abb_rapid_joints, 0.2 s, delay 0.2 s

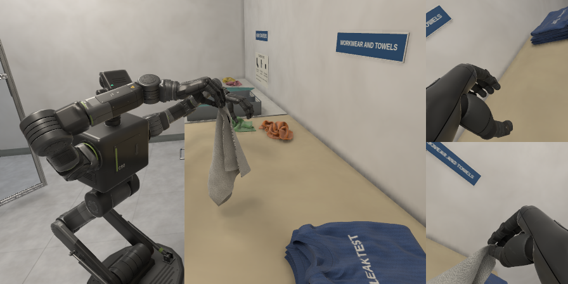R joints 147 33 -99 101 63 -42 67, 566 3 1232, 62 35 -70, 61 35 71, 0, tips 14 39 124, 21 52 126, 3 53 126, -12 47 122, -28 49 109. L joints 113 95 -70 118 88 -58 18, 472 402 1052, 42 -8 -91, -89 16 -42, 57, tips 15 -10 125, 21 -83 126, 4 -83 126, -12 -83 122, -27 -85 109. Torso joints 164. Base. Camera 974 -780 1458, -46 81 -37, 88 47 -6
T_ROB_R: MoveAbsJ [146.8,33.5,-98.8,101.5,63.1,-41.9,67.1], vmax, fine, tool0;
T_ROB_R: g_MoveTo 0.0;
T_ROB_R: Set_thumb [14.2,39.4,124.5];
T_ROB_R: Set_index [21.4,51.8,126.0];
T_ROB_R: Set_middle [3.2,53.2,126.0];
T_ROB_R: Set_ring [-12.3,47.1,121.9];
T_ROB_R: Set_little [-27.7,48.8,108.7];
T_ROB_L: MoveAbsJ [113.3,94.6,-70.4,118.2,87.8,-58.5,17.8], vmax, fine, tool0;
T_ROB_L: g_MoveTo 57.4;
T_ROB_L: Set_thumb [14.9,-10.3,124.6];
T_ROB_L: Set_index [20.6,-82.6,125.9];
T_ROB_L: Set_middle [4.1,-82.9,125.5];
T_ROB_L: Set_ring [-12.3,-83.4,121.7];
T_ROB_L: Set_little [-27.3,-85.4,109.0];
Set_torso [164.3];
Set_base [0.0,0.0,0.0];

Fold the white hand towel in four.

T_ROB_R: g_MoveTo 0.3;
T_ROB_R: Set_thumb [19.6,75.6,105.4];
T_ROB_R: Set_index [19.0,29.7,115.1];
T_ROB_R: Set_middle [4.7,41.9,120.3];
T_ROB_R: Set_ring [-12.3,47.3,121.7];
T_ROB_R: Set_little [-27.6,48.7,108.7];
T_ROB_L: g_MoveTo 57.5;
T_ROB_L: Set_thumb [14.8,-10.1,124.4];
T_ROB_L: Set_index [20.9,-83.1,125.9];
T_ROB_L: Set_middle [4.1,-82.6,125.8];
T_ROB_L: Set_ring [-12.6,-83.9,121.2];
T_ROB_L: Set_little [-27.2,-85.5,108.9];
